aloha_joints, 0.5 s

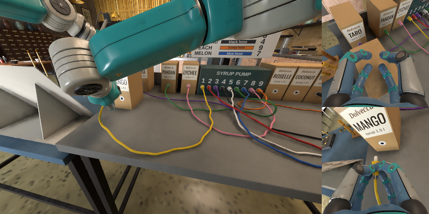R joints 88 4 -92 76 -152 73 92, 553 103 93, 82 10 -56, -53 -25 -81, 6, tips 0 -3 121, 6 0 121, 0 17 122, -16 0 122. L joints 86 38 -81 62 -66 29 -68, 692 60 201, 51 -64 -58, -31 -76 58, 25, tips 0 20 122, 18 0 122, 0 -18 122, -18 0 122. Torso joints 444. Base. Head -9 28. Camera 167 -14 245, 88 -14 -46, -15 -99 0
[1.501, 0.662, -1.418, 1.086, -1.157, 0.512, -1.183, 0.20, 0.000, 0.020, 0.122, 0.018, 0.000, 0.122, 0.000, -0.018, 0.122, -0.018, 0.000, 0.122, 1.527, 0.078, -1.608, 1.321, -2.653, 1.275, 1.597, 0.05, 0.000, -0.003, 0.121, 0.006, 0.000, 0.121, 0.000, 0.017, 0.122, -0.016, 0.000, 0.122, 0.444, 0.000, 0.000, 0.000, -0.154, 0.481]

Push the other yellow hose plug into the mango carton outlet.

[1.471, 0.641, -1.414, 1.063, -1.156, 0.497, -1.211, 0.21, 0.000, 0.020, 0.124, 0.020, 0.000, 0.123, 0.000, -0.020, 0.123, -0.020, 0.000, 0.123, 1.564, -0.020, -1.778, 1.085, -2.570, 1.141, 1.744, 0.00, 0.000, 0.015, 0.107, -0.022, 0.000, 0.097, 0.001, -0.013, 0.101, 0.013, 0.001, 0.102, 0.445, 0.000, 0.000, 0.000, -0.152, 0.481]
